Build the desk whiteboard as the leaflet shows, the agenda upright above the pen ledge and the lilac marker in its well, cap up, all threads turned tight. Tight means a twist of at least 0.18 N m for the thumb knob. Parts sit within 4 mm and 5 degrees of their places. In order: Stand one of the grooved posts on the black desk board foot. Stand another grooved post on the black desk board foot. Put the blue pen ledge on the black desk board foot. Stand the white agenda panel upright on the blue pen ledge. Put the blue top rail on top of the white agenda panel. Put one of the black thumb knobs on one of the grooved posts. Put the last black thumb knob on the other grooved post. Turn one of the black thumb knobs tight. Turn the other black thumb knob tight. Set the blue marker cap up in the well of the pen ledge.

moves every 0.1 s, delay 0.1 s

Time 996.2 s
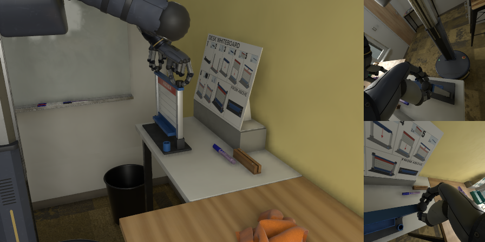C521 R496577544500600500598500481024t515527624i524567625m506565625r490543556l478542551e493520473 L472577603500600500545500589024t515473624i524434625m507434625r490457556l478458551e416506640

R499499498500446500500t500495500i500504500m500505500r500499502l500499501 L498499500500446500500t501504500i500495500m500495500r500501502l500501501
R499499498500447500500r500500504e501474455 L498498500500447499500t500504500r500502504l500502504
R500500499500451500500r500499503l500498505 L499499499500451499500i500498500r500501503l501503504
R501499499501455501500m500501500r500498506l500499504e499475471 L500500500500456499500m500499501r500501506l501501505e474484511
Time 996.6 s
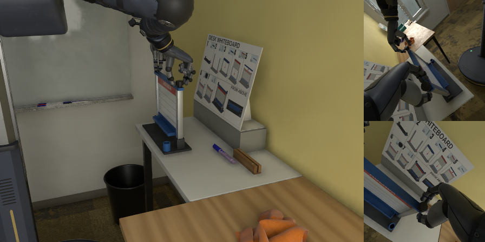C521 R496577544501600499577500563033t514523624i524571625m506571625r490542559l478540553e495507452 L472577603499600501460499591034t515477624i524428625m507429625r490459559l478460554e395504651

R501500499501463501500 L500500500500463499500
R501500499501470501500r500499505l501500502 L500500500500470499500r500501505l501500503
R500500500500472501500r500500502 L499500499500473500500t500501500r500500502l500500502e494490503
R501499500500473500500r500500502l500500502 L499500499500474500500r500500502l500500502
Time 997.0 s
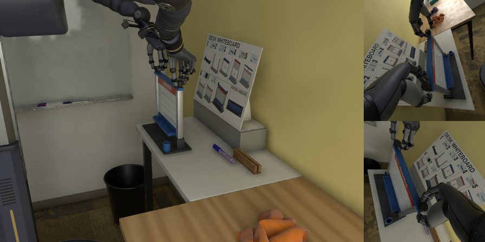C521 R496577543500600499537501593034t515522624i524571625m506571625r490540565l479540557e495498447 L472577603499600501421499561035t515478624i524428625m507428626r490460565l479461558e390498654

R501499500501476500500i500501500l500500502e505473508 L500499499499476500500e496499501
R500500500501479501500 L500500500499478500500
R501500500500480500500 L500500500500479500500
R501500500500481500500e503488510 L500500500501480500500
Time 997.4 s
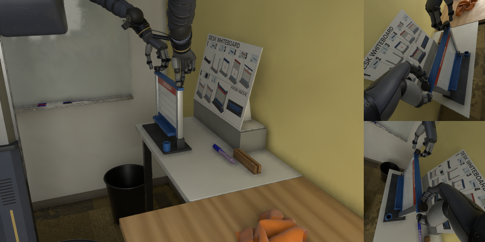C521 R496577543500600500507500600034t515522624i524572625m506571625r490540566l478540559e497489450 L472577603499600500406499535035t515478624i524428625m507428626r490460566l478461559e388498654

R501499500500481500500e500506500 L500500500501480499500
R500500499500478500500e498524495 L500500499500478499500
R500500499500472500500e496536493 L500500499500473500500
R500500500500468500500e496538500 L501499499500469500500
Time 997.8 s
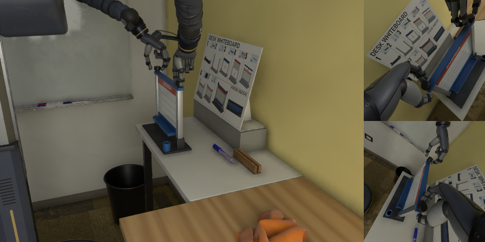C521 R497577544500600500475501597034t515522624i524572625m506571625r490540566l478540559e497490451 L472577603500600500400500502035t515478624i524428625m507428626r490460566l478461559e387504653

R500501500500465500500 L501500499500466500500
R500500501500458500500 L501501500500458500500e527518487
R500500501500450500500 L500501500500450500500
R500501501500446500500 L500500500501446501500
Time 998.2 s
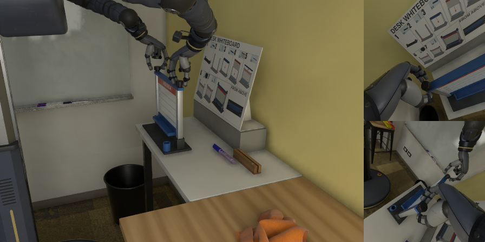C521 R496577543500600500419500558034t515522624i524572625m506571625r490540566l478540559e497504461 L472577603501600499422500438035t515478624i524428625m507428626r490460566l478461559e398514647

R501500501499445500500 L500500499501449501500e538524472
R501500501499445499500 L500500498501469501500
R500500500499449499500e498495548 L499501499501489501500
R499499501499468499500
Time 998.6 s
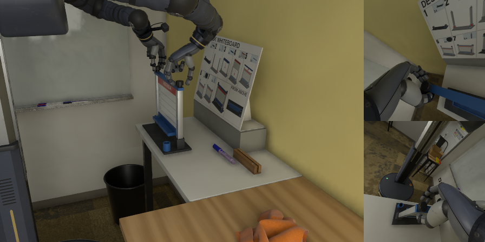C521 R497577544499600501400499490034t515522624i524572625m506571625r490540566l478540559e497506477 L472577603500600500460500408035t515478624i524428625m507428626r490460566l478461559e408520640

R499499501499488499500
hold
hold
hold
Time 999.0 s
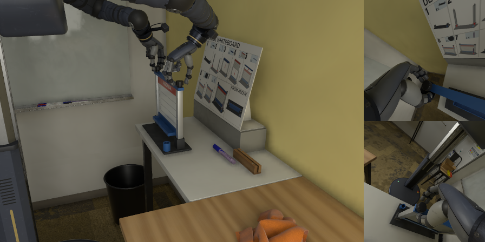C521 R496577544500600500404500471034t515522624i524572625m506571625r490540566l478540559e497504485 L472577603500600500460500408035t515478624i524428625m507428626r490460566l478461559e408521639

hold
Rt500508500i500492500m500492500 Lt500492500i500508500m500509500
R499500501500501500500t501502500i500499500m500499500 L499500501500501500500t500499500i500502500m500501500
R500500500t501507499i499497499m500498499r500500499 Lt501494499i499503499m500503498r500500499l501500499
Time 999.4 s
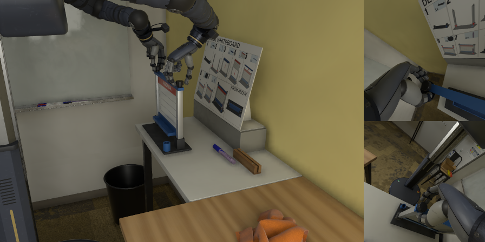C521 R496577544500600500404500472027t515526624i524568625m506567625r490540566l478540559e497504485 L472577603500600500460500408027t515475624i524432626m507432626r490460566l478461559e408521639

R501500499500505500500t500504500i500495500m500496500r499500500 L500499499500505500500t500497501i500506500m500506500r501500500l501500500
R501500499500524500500t500503500i500496500m500496500r499500500 L501500499499524500500t500497500i500504500m500505500
R500500499500545500500t500497500i500502500m500497500e503502460 L500500500499544500500t500502500i500499500m500504500e470478524
R499500498500554500500t501503499i499499499m500500499r501500500 L498500500500553500500t500495498i499501499m500500499r499500500
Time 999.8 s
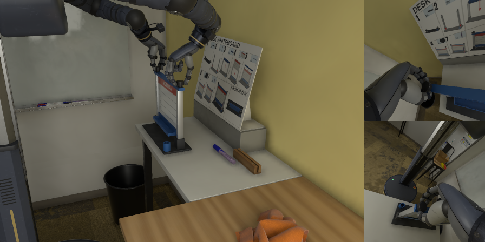C521 R497577544500600500400500497023t514528624i524566626m506565625r489540566l478540559e497505481 L472577603500600500438500421023t515473625i524435626m507436625r491460566l479461559e405519642

R499500498500555500500t502510498i499496499m500498499r501501498l501500499e499498448 L498500500500555500500t500489497i499504499m500501499r499500497l500500498
R499500498501554500500t502515497i499492499m500495499r500500497l501500497 L498500499500555500500t501486497i499508498m500504498
R500499499501552500500m500495499r500500497 L499500499499553500500m499505498r500500497l501500497e477470514
R500499499501544500500i499491498m500494498r500500497l501500498e496486467 L500499500499544500500m499506498r500500497
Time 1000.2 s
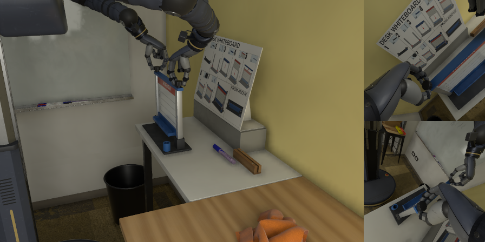C521 R496577543500600499429501571020t514531624i524567626m506564625r490540564l479540557e497504460 L471577603499600501400499492020t515470624i523434625m506437624r490460563l479461557e390508652

R500500500501535500500i499491498r500500497l500500498e500476483 L500499500499534500500i499508498l501500498
R500500500501531500500r500500497l500500498e503466495 L500500500499530500500t501491497i499507498m500503499r500500497l500500498
R499500500500528500500t503513496r500500497l500500498 L500500501499528500500t501492498m501502500l500500498
R499500500500525500500 L500500501499524500500i500506499m501501500r500499497l500500498
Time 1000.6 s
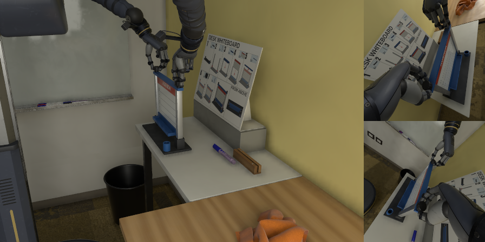C521 R497577543500600500476501597019t514530624i524566626m507563624r490540560l479540554e497494451 L472577603499600501410499543020t515471624i523434625m506438624r490460560l479461555e389497654

R499500500500522500500r500501497l500501498 L500500501500521500500t500492498r500499497l500499498
R498500499500520500500 L500500500500520500500m500502499l500499498
R499500500500519500500 L500500499500520500500
R500500500500520500500m499496499r499501499l500501499 L500500499500520500500r500499499l500499499e501516498
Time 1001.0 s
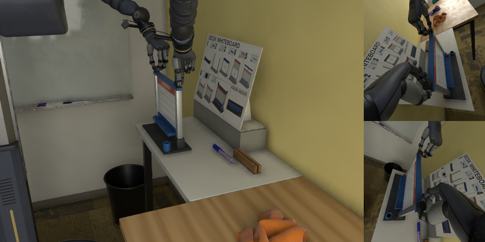C521 R496577543500600499508501600019t514530624i524566626m507563624r490541557l478541552e497487452 L472577604500600500428499569020t516471624i524434626m506437625r490459557l479460552e392494653

R500500500500527500500 L500500500500527500500e505525495
R500500500500537500500 L500500500500537500500
R501500500500544499500t504513496i498491497r500502499e496533504 L500500500499543500500r499499499l500499499
R501500501500549499500 L501500500500549500500t500490498
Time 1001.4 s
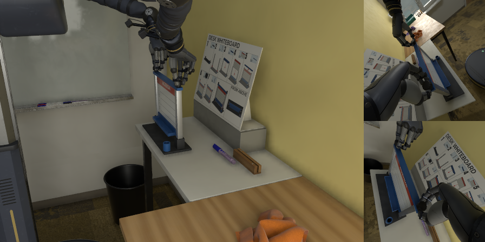C521 R496577543500600500559501581019t514530624i524566626m506563625r490542556l478542551e495502448 L472577603500600500475500597020t515471624i524434626m506437625r490458556l478458551e398503650

R500500502500554500500e502528533 L501500500500553500500
R500500501500555500500 L500500500500554501500i498507498m500503499r500499500
R500500501499555499500e499526548 L500500500500550501500t501489497i498508498
R499500502499556500500 L500500501501530500500t501488496m500504498
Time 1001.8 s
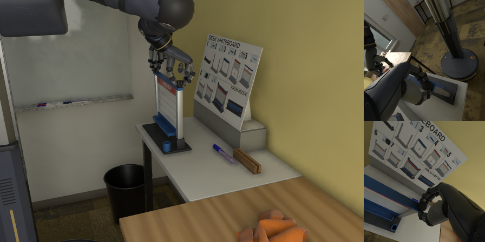C521 R496577543499600501597500522019t514530624i523566625m506563625r490543556l478542551e495511458 L472577603500600499544501590020t515471624i524434626m506437625r490457556l478458551e412506643

R498500501499550500500e492524544 L500500501501510500500
R497500501498530500500 Lt501490498i499507498m500503499
Lt501493498i499506498m500501499
hold
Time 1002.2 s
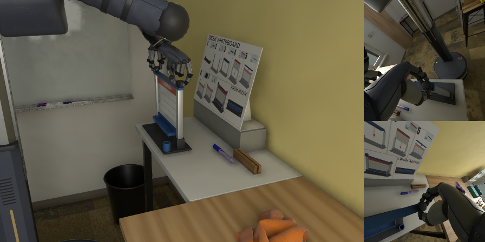C521 R496577544500600500594500465019t514530624i524566625m506563625r490543556l478542551e492521475 L472577603500600499558501581020t515471624i523434626m506437624r490457556l478458551e418506639

R500500499 Lt501492498
Lm500502500
hold
Rt504512497
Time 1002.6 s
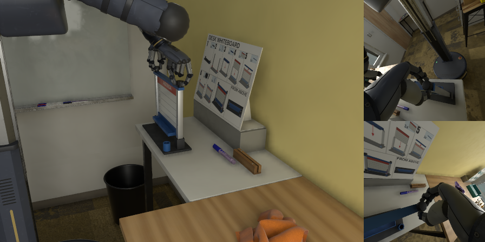C521 R496577544500600500594500465019t514530624i524566625m506563625r490543556l478542551e492521475 L472577603500600500558500581021t515471624i523434625m506437624r490457556l478458551e418506639

R500500500500499500500t502506499i499496499m500498499 L499499500500499500500t500496499i500503499m500501499
R500499500500497500500t500499500i500501500m500501500 L500499500500497500500t500501500i500499500m500500499
R500499500500483500500t500499500i500502500m500502500 L500499500500482500500t500502500i500498500m500498500
R500500500500462500500t500498500i500503500m500503500e508481470 L499500500501462500500t500503500i500497500m500497500e471498519
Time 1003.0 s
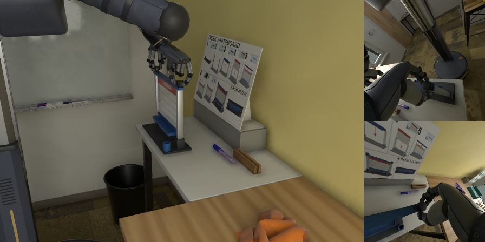C521 R496577544500600500597500476022t514528624i524568625m506564625r490543556l478542551e493519473 L473577603500600500548500588023t515473624i524433625m506436624r490457556l478458551e416506641

R499500499500449500500t500497500i500503500m500504500 L498500500501450500500t500503500i500496500m500496500
R498499499500446500500t500494500i500504500m500506500r500498502l500499502e504474453 L498499500500446499500t500503500m500495500
R499499499501448500500i500502500m500505500r500497504l501497503 L498499500500447499500i500498500m500495500r500502503l500502503
R500499499501452501500r500498507l501498505e499475463 L499499500500452499500t500502500i500499500e466487515
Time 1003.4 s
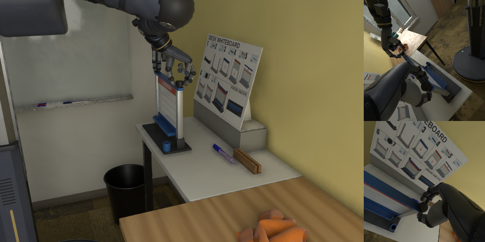C521 R496577544500600499590500543031t514524624i524571625m506569625r490542557l478541552e495511459 L472577604499600501482499598031t515476624i524429625m506431624r490457556l478458551e402505648

R501500499501457501500 L500500500500457499500m500498501r500503503l500501503e477482511
R501500499501465500500r500499503l500500502 L500500500499464499500r500502503l501500503
R501500499501471500500t501500500r500500502l500500502 L500500499499471499500r500500506l501500503
R501500500500473501500r500500502 L500500499500474499500l500500503e495487503
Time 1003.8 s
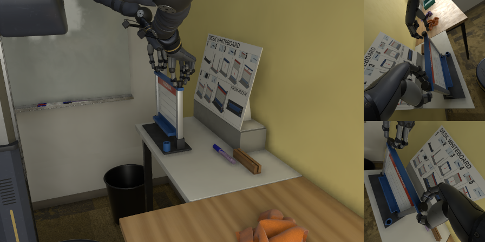C521 R496577543501600500550500587034t514522624i524572625m506571625r490540563l478539557e495502448 L472577604499600501430499571034t515477624i524429625m506429625r490461561l478460555e391499653

R500499500500474501500r500500502 L499499499500475500500l500500502
R500499500501477500500r500500502l500500502e505473509 L499499499500477500500r500500502l500500502
R500500500500480500500 L500501500500479500500
R501500500500482500500 L500500501500481500500
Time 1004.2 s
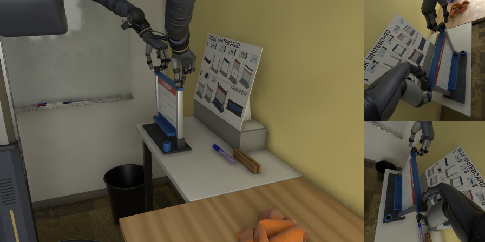C521 R496577543500600500511500599034t515522624i524572625m506571625r490540566l478539559e497488451 L472577603499600500408499538034t515477624i524429625m506429625r490460566l478460558e388498654

R501500500500482500500e503482514 L500500501500482500500l501501501
R501500500500482500500l501500500e501500504 L500500500500482499500
R500500500500481500500e498521493 L500500499500480500500
R500500499499475500500e497536491 L501500498500475500500
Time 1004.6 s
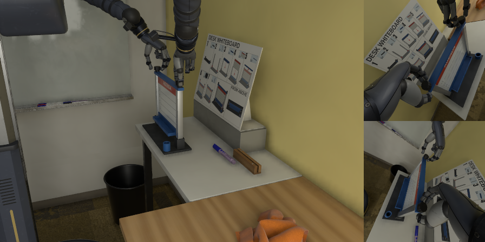C521 R497577544501600500487500599034t515522624i524572625m506571625r490540566l479539560e498484454 L472577604500600500401500514034t515477624i524429625m506429625r490460566l479461559e387501654

R500500499500469500500e496541496 L501499498500470500500e510515495
R500499500501467501500e497536505 L500499500501467500500
R501500500500460501500 L501500500501461500500
R500501501500451500500 L500501499500452500500e533523482
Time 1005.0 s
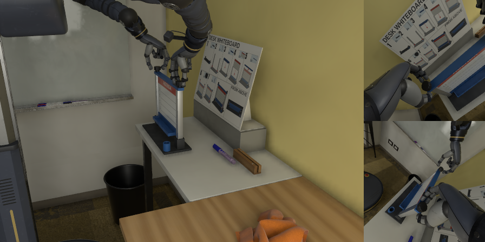C521 R497577543500600500436500577034t515522624i524572625m506571625r490540566l479539560e496502455 L472577603500600500408500460034t515477624i524429625m506429625r490460566l479461559e394510650

R500500502500447500500 L500501500500447500500
R501500501500445499500e503502552 L501501500501446500500e539524473
R500500500500445499500 L500501499501462501500
R500500501499446499500 L499500498501484501500
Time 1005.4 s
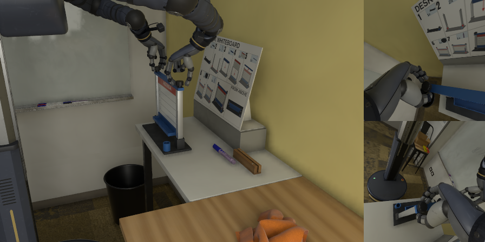C521 R497577544499600501400499506034t515522624i524572625m506571625r490540566l479539560e497505476 L472577603501600500457500410034t515477624i524429625m506429625r490460566l479461559e408519640

R500500501498461499500e497495538
hold
R500499500499497499500
R501500498
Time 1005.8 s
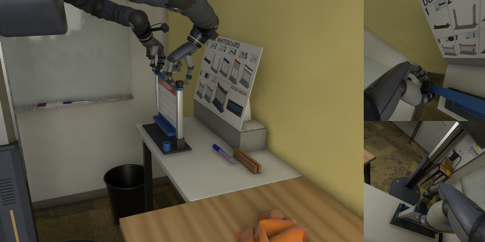C521 R496577544500600500404500472034t515522624i524572625m506571625r490540566l479539560e497504485 L472577603500600500460500408034t515477624i524429625m506429625r490460566l479461559e409520640

hold
hold
Rt500505500i500494500m501495500 Lt500495500i500506500m500506500
Rt500506500 L499500501499501500500
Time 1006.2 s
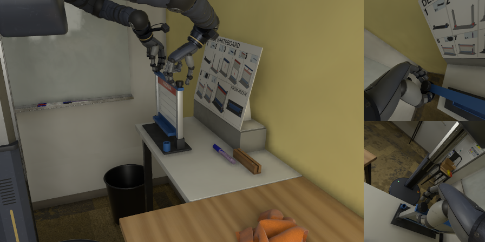C521 R497577544500600500404500472032t515523624i524570625m506570625r490540566l479539560e497504485 L472577603500600501460501408031t515476624i524430625m506430625r490460566l479461559e409520640

R499500500500501500500i500498500m500499500r500500499l500500499 Li500502499m500502499r500500499
R500500500500505500500t500501501i500497500m500498501r500500499l499500500 L500500500500505500500t501491498i500503499m500503498r500500497l500500498
R500500499500524500500t500503501i500499500m500496501l500500501 L501500499500524500500t501486497i499506499m500506498
R500500499500544499500t500504500r500500501e503502460 L500499500500544500500t501488497i499507499r500500497l501500497e471478524
